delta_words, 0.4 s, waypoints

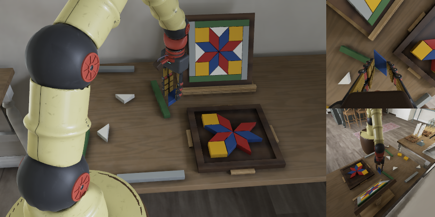R 38 784 899, -1 100 0, 72 1 -70, 38. Base. Camera 870, 0 70 72, 100 0 0

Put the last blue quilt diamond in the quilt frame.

R right 139 down 2 near 62 ccw 2 close 6 B500500500
